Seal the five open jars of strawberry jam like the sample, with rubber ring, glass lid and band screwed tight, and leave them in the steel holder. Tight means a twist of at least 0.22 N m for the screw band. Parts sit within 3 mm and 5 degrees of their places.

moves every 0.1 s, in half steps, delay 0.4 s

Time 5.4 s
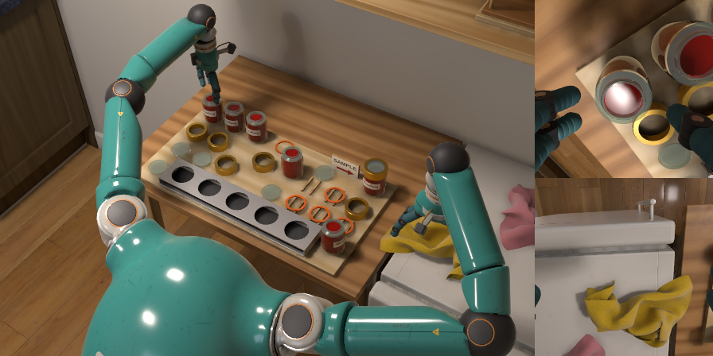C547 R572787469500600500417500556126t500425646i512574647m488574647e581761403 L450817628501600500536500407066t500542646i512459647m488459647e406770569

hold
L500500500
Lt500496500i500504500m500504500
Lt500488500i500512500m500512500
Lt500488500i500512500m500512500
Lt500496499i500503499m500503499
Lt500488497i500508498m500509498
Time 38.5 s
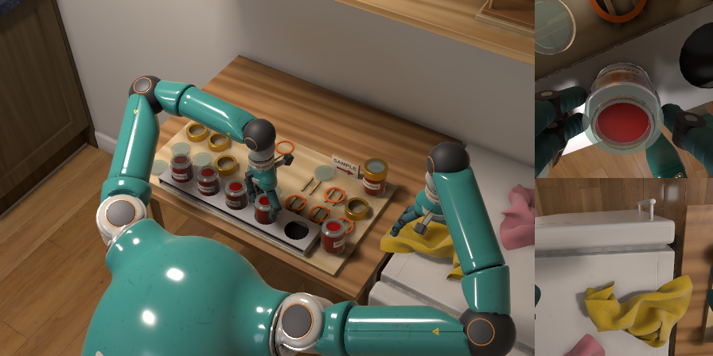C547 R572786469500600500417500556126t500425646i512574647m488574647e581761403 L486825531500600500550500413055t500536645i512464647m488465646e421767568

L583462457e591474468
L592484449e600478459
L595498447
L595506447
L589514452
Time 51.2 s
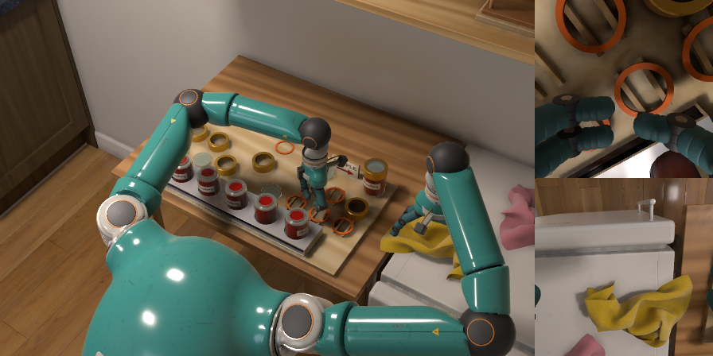C547 R572786469500600500417500556126t500425646i512574647m488574647e581761403 L517832538499600501530501405013t500515629i512486630m488486630e446774563

L502510503
L502510503500502500500
L501508502500502500500
L500508500
L500508500
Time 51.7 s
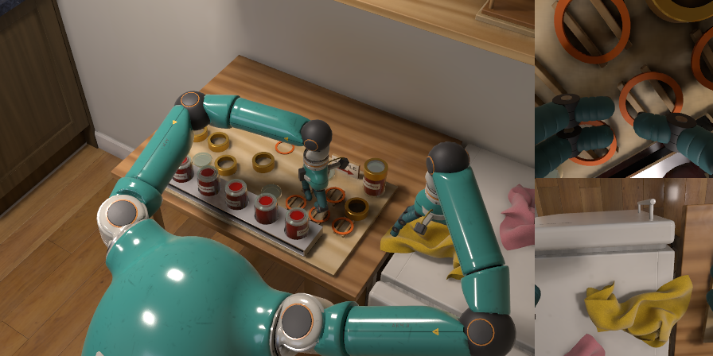C547 R572786469500600500417500556126t500425646i512574647m488574647e581761403 L517835539500600501528501404013t500515629i512486630m488486630e446776563

L500506500
L500504500
hold
hold
hold
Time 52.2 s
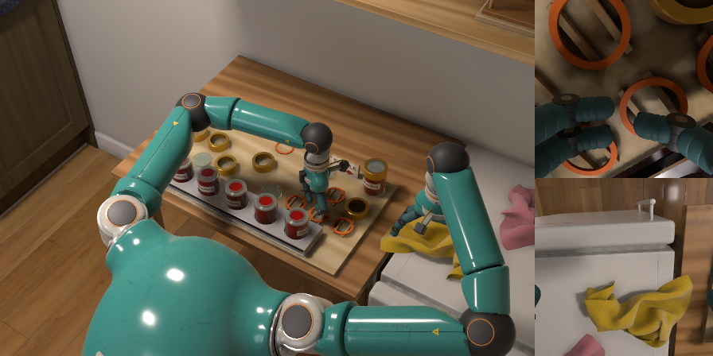C547 R572786469500600500417500556126t500425646i512574647m488574647e581761403 L518837540500600501527501404013t500515629i512486630m488486630e447777563

L500508503
L500516503
L500516503
L500512500
hold
L500504500
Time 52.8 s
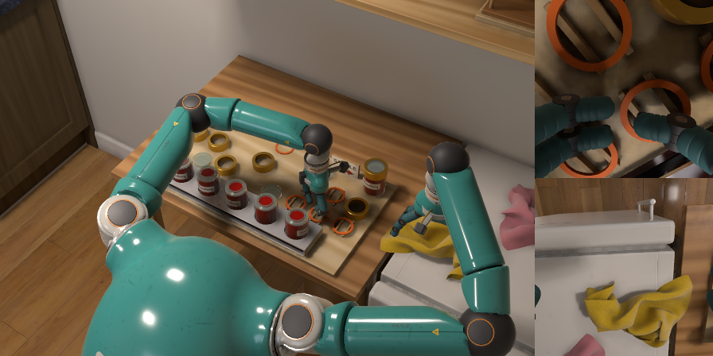C547 R572786469500600500417500556126t500425646i512574647m488574647e581761403 L518839540499600501527501404013t500515629i512486630m488486630e447778563

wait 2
Lt500496501i500504500m500505500
hold
Lt500496501i500505500m500505500
Lt500497501i500505500m500505500
Lt500497501i500499500m500505500
Li500499500m500505500
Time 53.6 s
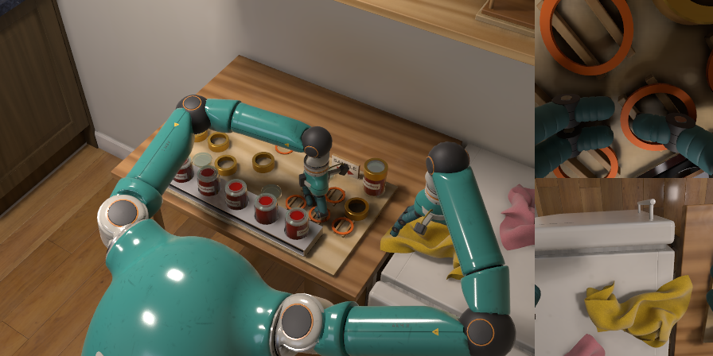C547 R572786469500600500417500556126t500425646i512574647m488574647e581761403 L518840540500600501527501404011t500514628i512486630m488486630e447779563

Lt500497501
Lt500501500i500501499m500501499
Lt500500499i500503499
Lm500502498
Lm500502499
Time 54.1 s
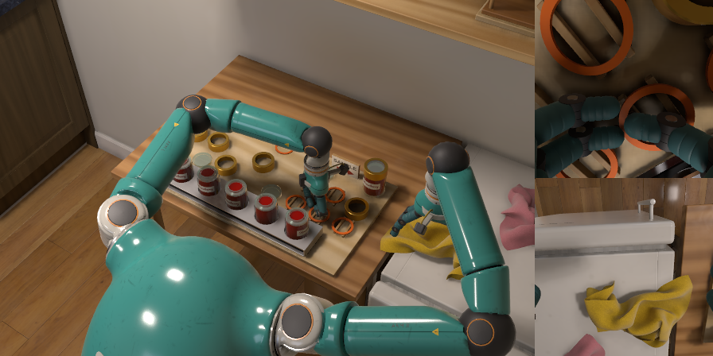C547 R572786469500600500417500556126t500425646i512574647m488574647e581761403 L518840540500600501527501404001t500509629i512489631m488493631e447779563

Lt500499500
hold
hold
L500492500
L500476500501500502500
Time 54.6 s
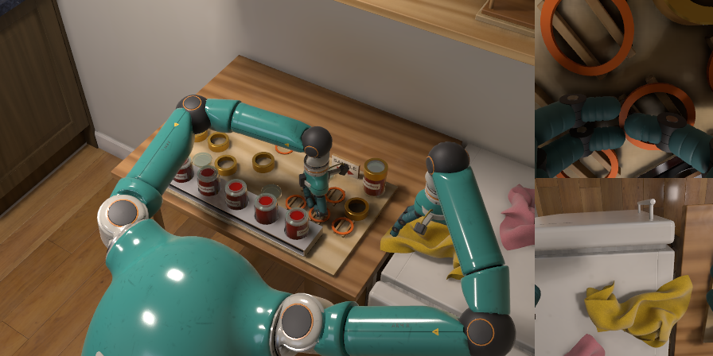C547 R572786469500600500417500556126t500425646i512574647m488574647e581761403 L518840540500600501527501404000t500509628i512490630m488494630e447779563

L499446498510494503500
L495422494515486503500m500501500
L487410483511484504500i500501500
L476412475504482502500
L460426460500482500500e481448492
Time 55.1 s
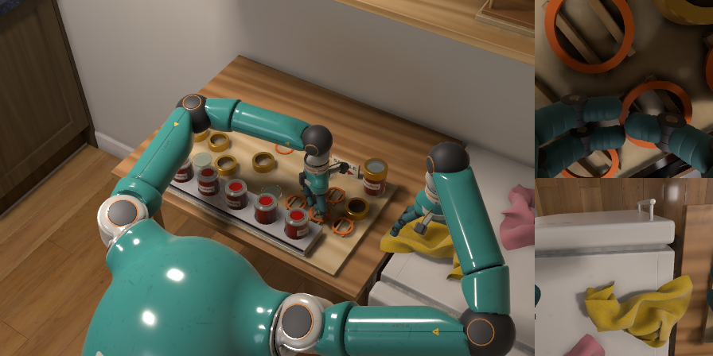C547 R572787469500600500417500556126t500425646i512574647m488574647e581761403 L518838540499600501527502404000t500509629i512491630m488494630e447778563

L447448447498482501500t500499500e474452495
L443478443498482501500e476474501
L448508449498484501500e482496506
L468528469t500499499m500501500e492506506
L487532487i500501500
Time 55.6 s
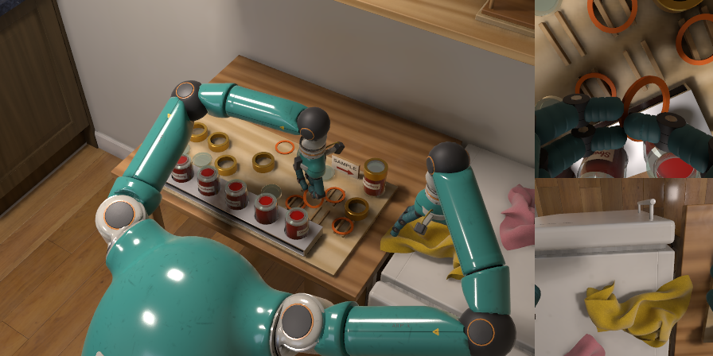C547 R572786469500600500417500556126t500425646i512574647m488574647e581761403 L512816534497600509541509409000t500509629i512492630m488495630e445764560

L498522497
L500508500500500500500
Lm500502499
hold
hold
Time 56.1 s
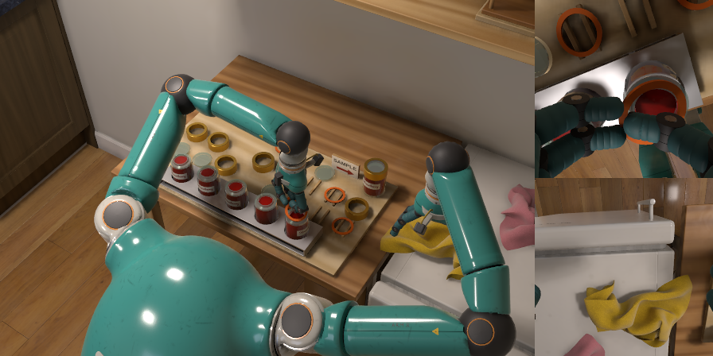C547 R571786469500600500417500556126t500425646i512574647m488574647e581761403 L501818524495600508550509414000t500509629i512492630m488494631e441762561

L503498498
L505496496
L503500498
L500506500
L500510503
L498510504
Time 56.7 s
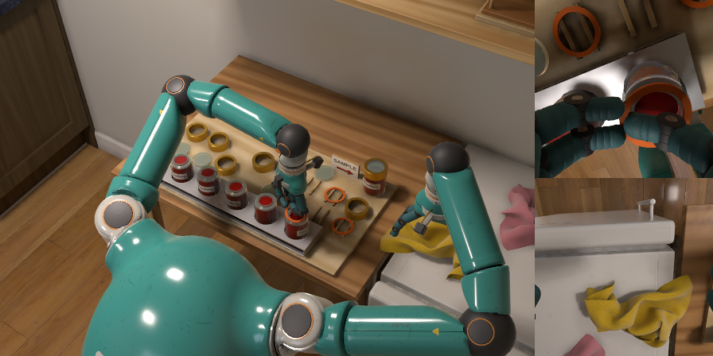C547 R572786469500600500417500556126t500425646i512574647m488574647e581761403 L502819524495600508550509414000t500509629i512492630m488494631e442762561

L497508502
L498506501
hold
hold
Lt500499500
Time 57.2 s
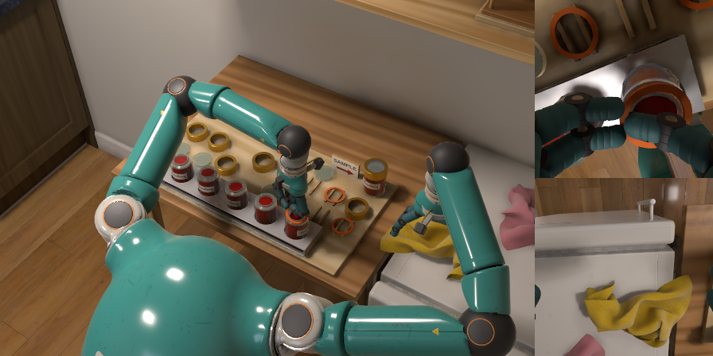C547 R572786469500600500417500556126t500425646i512574647m488574647e581761403 L502820524495600508550509414000t500509629i512492630m488494631e442763561

Lm500501500
Lt500501500i500499500m500499500
Lt500502500i500497500m500498500
Lt500504500i500496500m500496500
Lt500505500i500495500m500495500
Lt500507501i500496500m500492500
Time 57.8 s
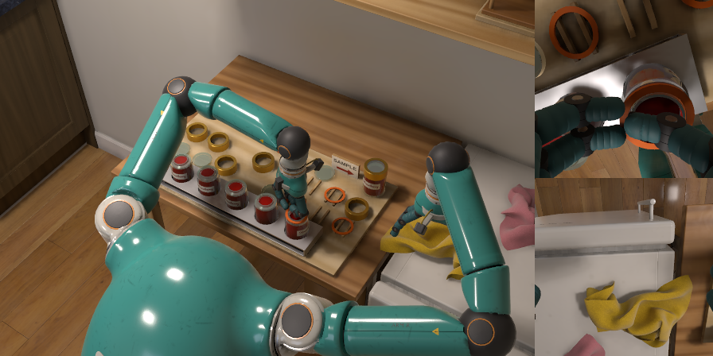C547 R572786469500600500417500556126t500425646i512574647m488574647e581761403 L502821524495600508550509414000t500509629i512492630m488494631e442763561

Lt500507501i500497500m500494499
Lt500506501
hold
L502500499t500503501
L502492499t500502502
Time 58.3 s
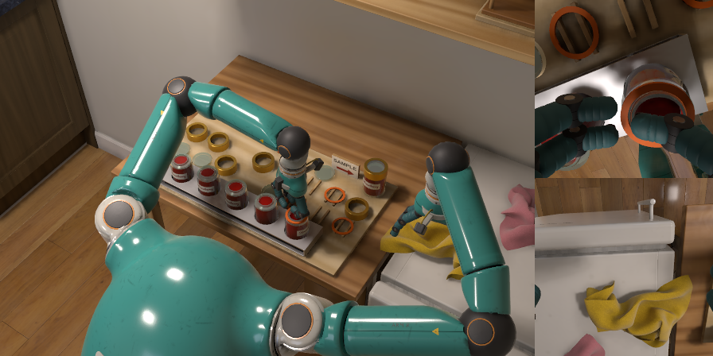C547 R572786469500600500417500556126t500425646i512574647m488574647e581761403 L502821524495600508550509414010t500514628i512487630m488488631e442763561

L506484501
L528484506492500496500t500498500
L554490511487500493500t500496499
L573508517491498495500
L581528516t500498500
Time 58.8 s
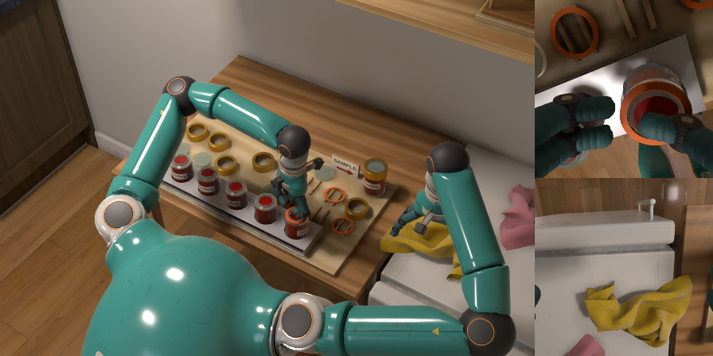C547 R572786469500600500417500556126t500425646i512574647m488574647e581761403 L502820524495600508550509414017t500520630i512486630m488485630e442763561

L578544513499500498500
L570552512
L553558510
L535558506502500499500
L520550503
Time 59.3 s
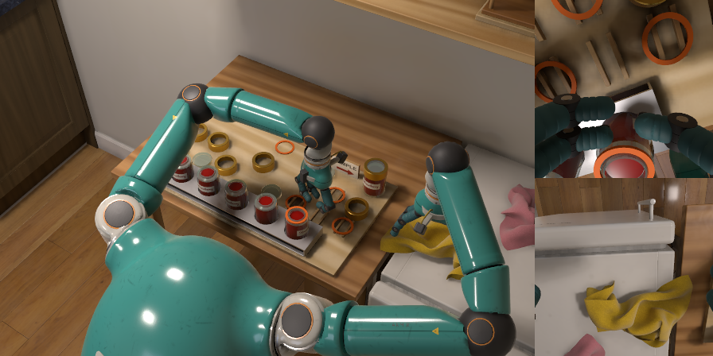C547 R572786469500600500417500556126t500425646i512574647m488574647e581761403 L519822527499600501551502414013t500516629i512486630m488485630e450767559

L508536501
L501520502
hold
hold
hold
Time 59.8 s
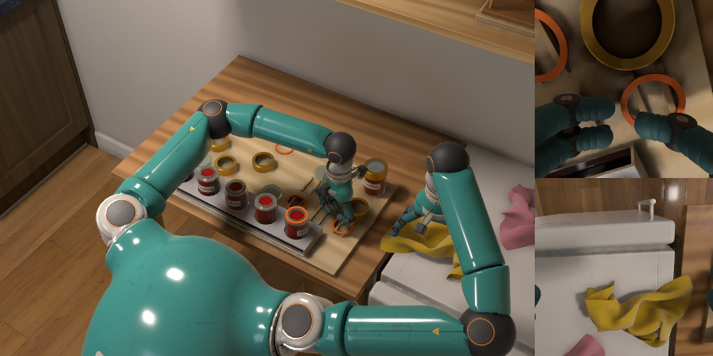C547 R572786469500600500417500556126t500425646i512574647m488574647e581761403 L530836529499600501551501414013t500516630i512486630m488485630e460776555

L500508500
L500516500
L500516500
L500512500
hold
hold
